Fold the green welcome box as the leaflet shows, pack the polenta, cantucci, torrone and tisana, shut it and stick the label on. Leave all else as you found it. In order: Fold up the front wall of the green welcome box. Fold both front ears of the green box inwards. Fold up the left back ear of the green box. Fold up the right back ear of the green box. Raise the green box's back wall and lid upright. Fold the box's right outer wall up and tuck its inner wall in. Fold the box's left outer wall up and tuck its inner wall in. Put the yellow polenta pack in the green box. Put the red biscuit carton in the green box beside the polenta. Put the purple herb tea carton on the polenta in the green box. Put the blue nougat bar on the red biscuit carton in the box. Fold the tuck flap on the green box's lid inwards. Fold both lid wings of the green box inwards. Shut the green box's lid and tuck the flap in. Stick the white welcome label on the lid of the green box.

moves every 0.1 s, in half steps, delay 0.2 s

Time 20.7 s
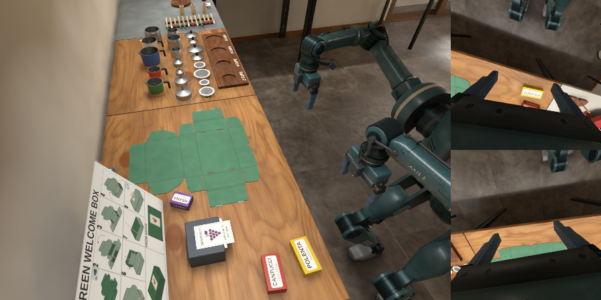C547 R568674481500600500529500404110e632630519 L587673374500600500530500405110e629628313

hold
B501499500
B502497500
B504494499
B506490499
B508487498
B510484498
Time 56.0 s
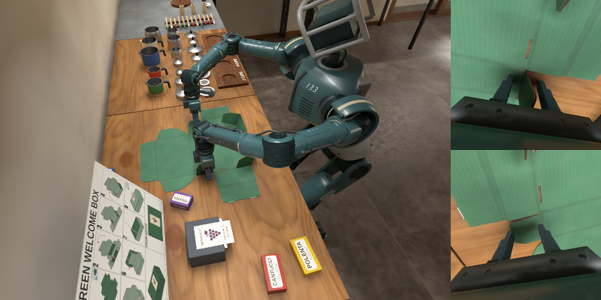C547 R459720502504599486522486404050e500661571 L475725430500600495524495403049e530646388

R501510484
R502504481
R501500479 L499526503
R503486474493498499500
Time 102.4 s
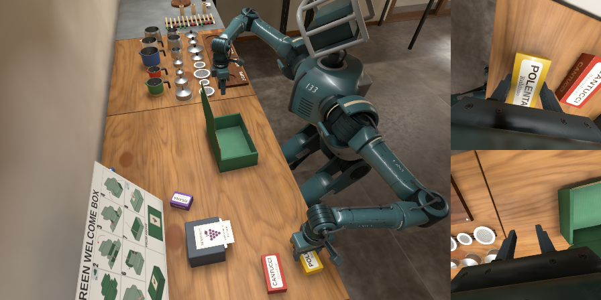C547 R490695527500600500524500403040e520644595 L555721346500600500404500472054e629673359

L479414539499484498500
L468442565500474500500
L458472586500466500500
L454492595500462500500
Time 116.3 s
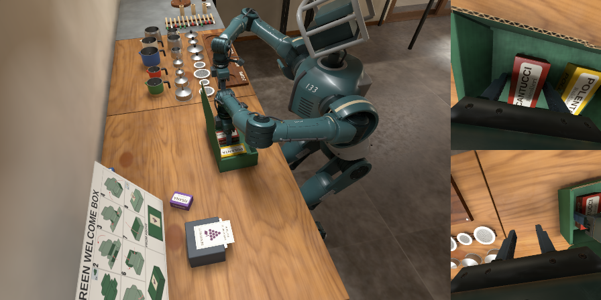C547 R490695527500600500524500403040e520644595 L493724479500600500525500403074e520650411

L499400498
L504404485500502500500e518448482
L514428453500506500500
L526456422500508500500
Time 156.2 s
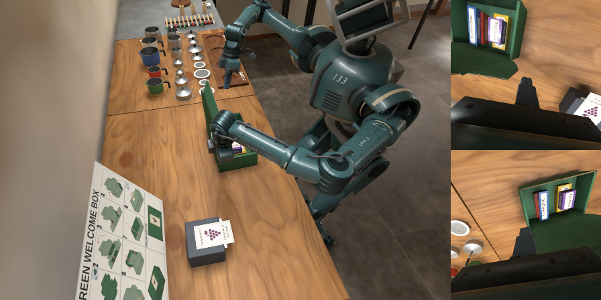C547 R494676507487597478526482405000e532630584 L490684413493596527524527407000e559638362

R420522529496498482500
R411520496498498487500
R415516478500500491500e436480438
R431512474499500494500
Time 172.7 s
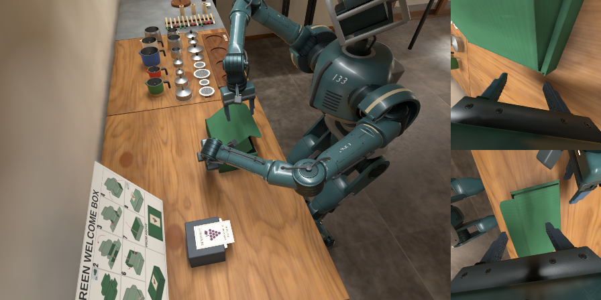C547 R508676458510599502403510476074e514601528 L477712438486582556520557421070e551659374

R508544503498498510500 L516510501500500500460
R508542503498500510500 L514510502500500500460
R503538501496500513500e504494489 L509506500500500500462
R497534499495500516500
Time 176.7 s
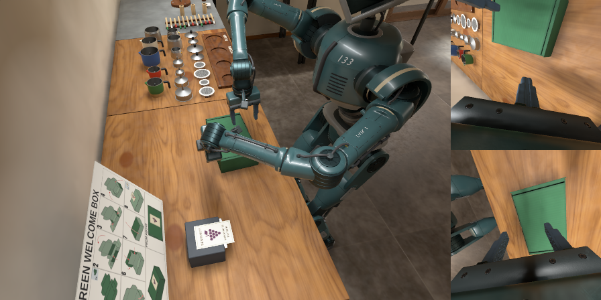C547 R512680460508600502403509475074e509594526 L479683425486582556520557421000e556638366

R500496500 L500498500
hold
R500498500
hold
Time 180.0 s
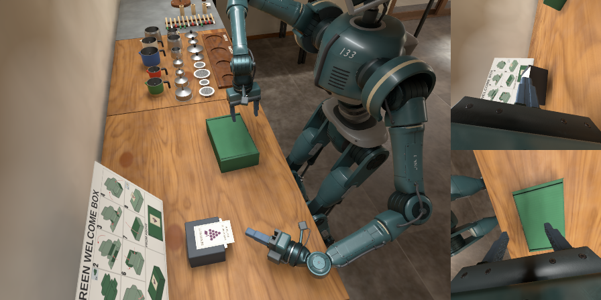C547 R512677460508600502403509475074e508589526 L511704357414509550512599502000e621677362

hold
hold
R483506524498478501460 L490506503500500500534
R467512550495454503460 L481510507
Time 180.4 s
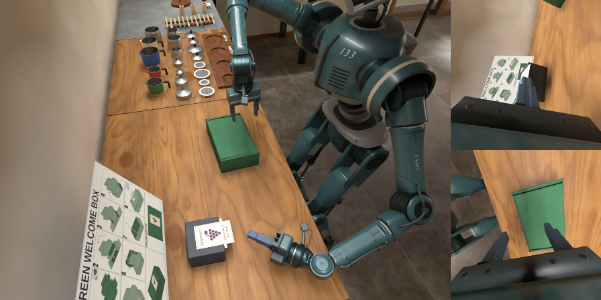C547 R512677460508600502403509475074e508589526 L511704356413509549512599502000e622677362

R456516564493442504460 L478512509
R455514567492438506460 L477512507
R455514567492434506460 L474512506
R455516567494434505460 L469510509
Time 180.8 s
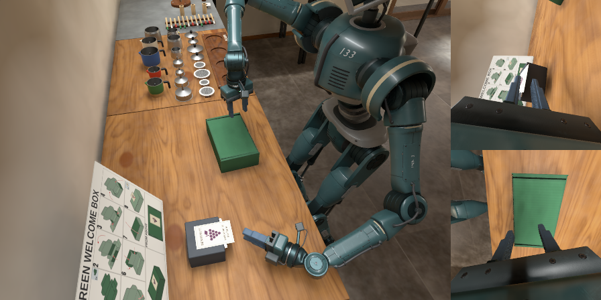C547 R505679470506600500417504445045e508592536 L508706357413509549512599502027e619678363

R455516567493436504500 L462506510
R455516567493436504500e521524568 L459502512
R455516567494436505500 L463500512
R454514565492434506500e524544566 L470500508
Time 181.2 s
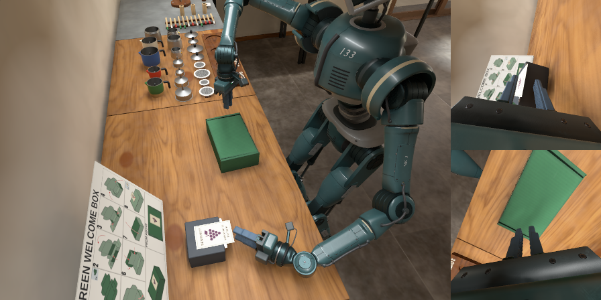C547 R495682485503600495452497412009e510599553 L500708359413509549512599503034e612679365

R457516566493434504500 L484500504
R457516566493436504500
R462512559494444505500
R470510548496454504500
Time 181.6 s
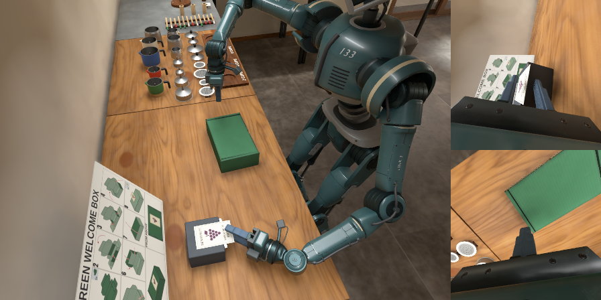C547 R486686499503599490499490401000e516607566 L495708361413509549512599502034e606680366

R482506527496472502500
hold
L500500500
hold
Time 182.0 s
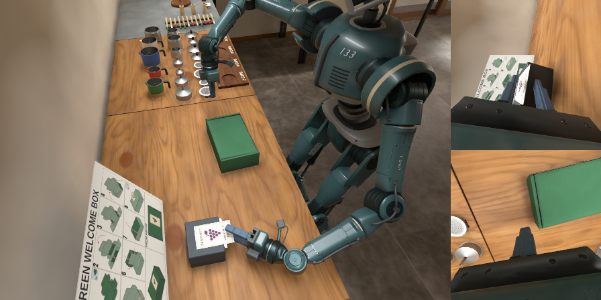C547 R480688507504599486526486405000e519611573 L495708361413509549512599502034e607680366

hold
hold
L500500500500500500466
hold
hold
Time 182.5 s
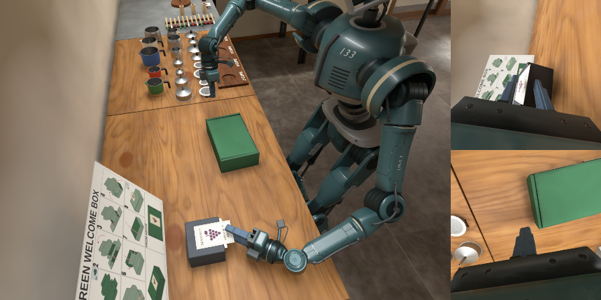C547 R480688507504599486526486405000e519611573 L495708361413509549512599502033e607680366

hold
hold
hold
L502504499
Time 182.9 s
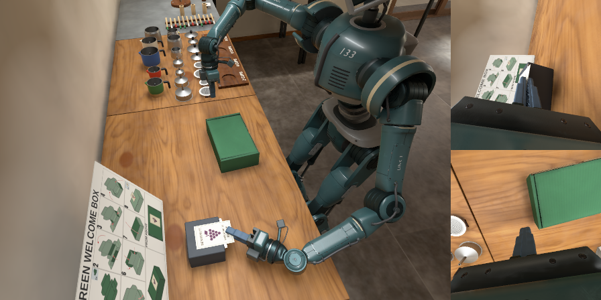C547 R480688507504599487526486405000e519611573 L495708361413509549512599503003e607680366

L506496499
L514484497
L521472494
L525464492e536484478
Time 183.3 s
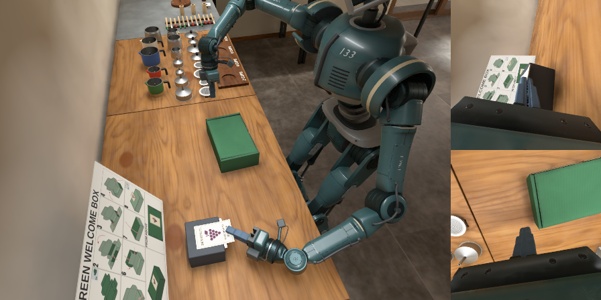C547 R480688507504599487526486405000e519611573 L496706361413509549512599502000e607680365

L527460491e541480475
L532450493
L540440496
L540446518
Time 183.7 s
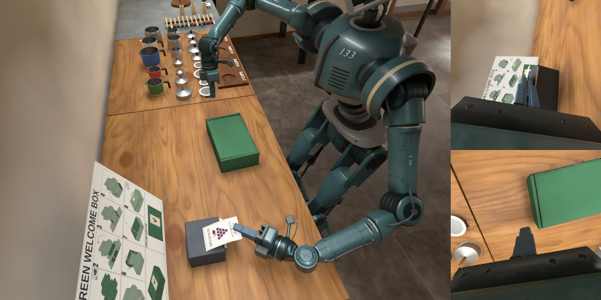C547 R480688507504599487526486405000e519611573 L501698359413510549512599502000e615676361

L529464557
L515480589501498502500
L508490601e530504512
L504496606499498503500e519506511
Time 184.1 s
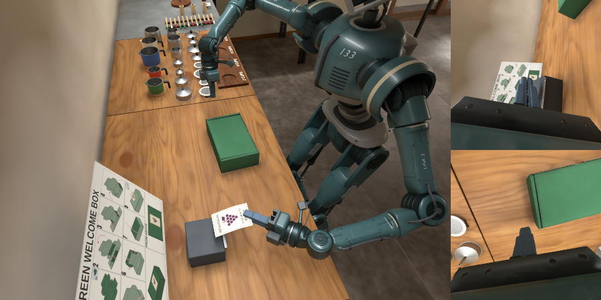C547 R480688507504599486526486405000e519611573 L508689364413510549512599502000e627672358

L503498604499498503500e510508511
L504500606501498502500
L504498606500498500500
L504498606500498500500
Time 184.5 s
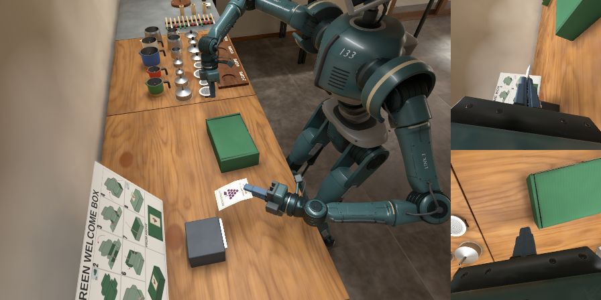C547 R480688507504599487526486405000e519611573 L509687389412508547511599502000e632673360

L501498605
L502498606501498502500
L504496606e440492483
L504498603500498500500e434500493
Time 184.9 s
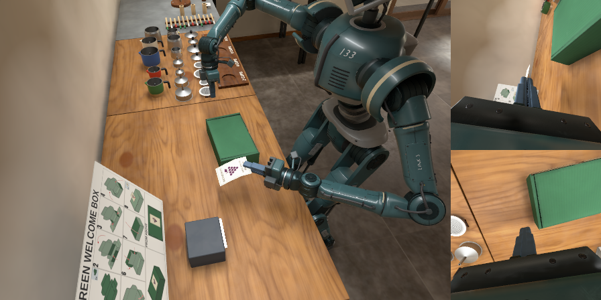C547 R480688507504599487526486405000e519611573 L509687413411508545510599502000e628674360

L503502604e434516511
L504502606498498501500e439530530
L504500606e445540546
L504498606e449546559
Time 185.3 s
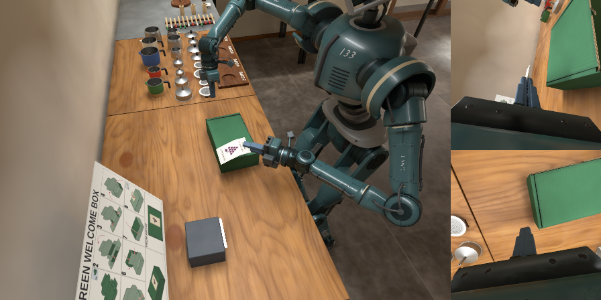C547 R480688507504599487526486405000e519611573 L510687432410507544509600503000e615674359

L504500606500498500500e454546568
R500500500 L501504605e459544579
L499510601500498500500
L494528586
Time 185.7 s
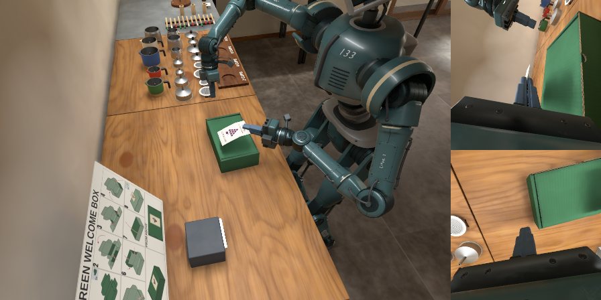C547 R480688507504599487526486405000e519611573 L510687459410507542508600502000e603684372

L487546560
L487546533
L493522513
L499506503
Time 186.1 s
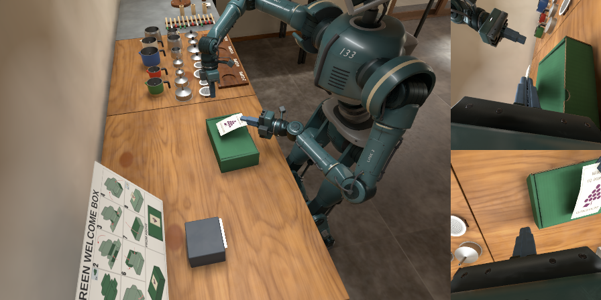C547 R480688507504599487526486405000e519611573 L508694475409507541508600502000e599692388

hold
hold
hold
R503508470504500500500 L498510501
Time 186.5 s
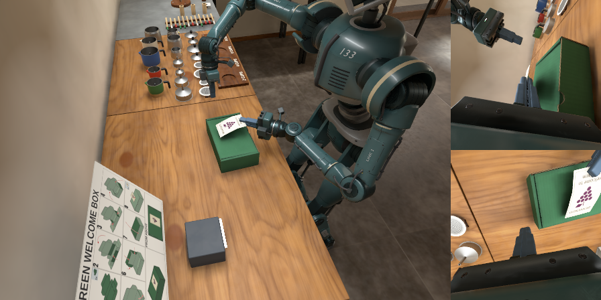C547 R480688507504599487526486405000e519611573 L508695476409507542508600502000e599693391

R507516438509500500500e459490440 L498520501500498500500
R509520420511500499500e452488421 L498522501
R510520417510500497500 L500518500
R513520413510500497500 L501518502501500497500
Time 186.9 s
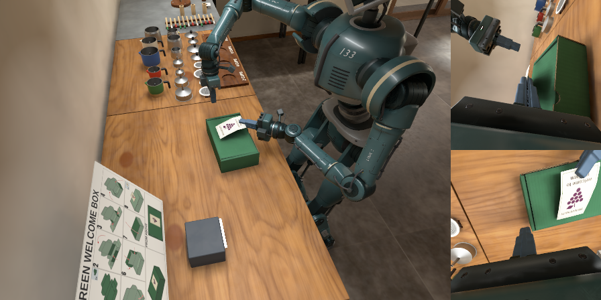C547 R481690499504600491526490404000e515610566 L508698476409507541508600502000e600693392

R511520414511500499500 L498518501
R509518424511500499500 L497518499502500495500
R510518439508500498500 L497516499503500492500
R513530453 L499510498
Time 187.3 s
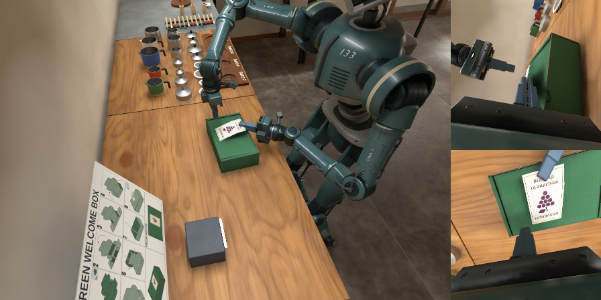C547 R484695480506600500526498404000e506610547 L507702476409508541510599503000e601694393

R515544468e491518460 L500504500
R513544480
R509536487
R504528494
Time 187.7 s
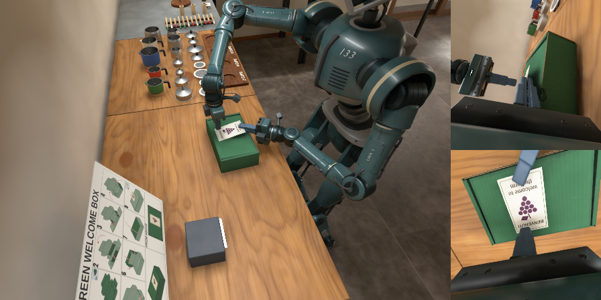C547 R486701472507600502526500404000e503613534 L507704476409510541513599504000e601694393

R501522497
R500512500
hold
hold
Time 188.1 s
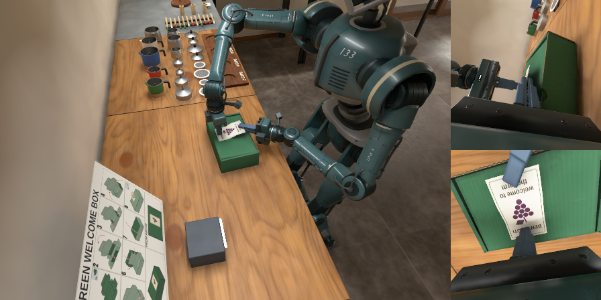C547 R487707470506600502526500403000e502616532 L507704476409510541513599504000e601694393

L500498500500500500524
L500494500
L500492500
R500506500 L502494499
L516496496
